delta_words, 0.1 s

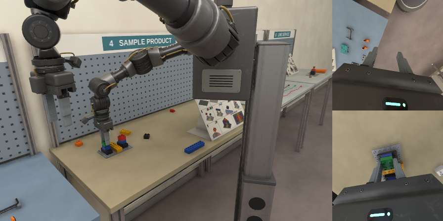R -323 507 1020, 0 100 0, -69 0 72, 31. L -275 195 526, 0 100 0, 83 0 -56, 54. Base. Camera 575, -1 32 95, 100 3 0

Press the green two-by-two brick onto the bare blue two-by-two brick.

R down 8 near 1 close 30 L right 0 B500500500
